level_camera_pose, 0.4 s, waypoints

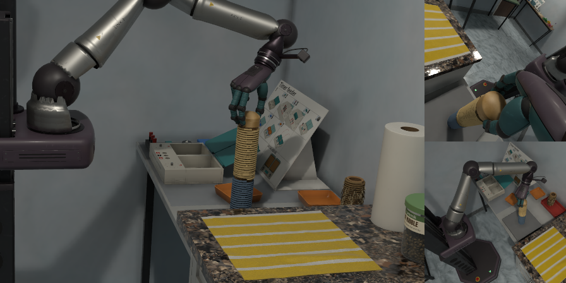R 130 465 1717, 1 100 -1, -74 0 -67, 47, tips 13 15 125, 24 77 126, 6 77 125, -10 43 56, -22 42 51. Base. Camera 788, 2 30 95, 100 -8 0
R532616679501600499426500433047t500500500i500500500m500500500r500500500l500500500 B500500500

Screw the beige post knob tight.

R532616679500600499411500453052t500496500i500503500m500503500r500499500l501500501
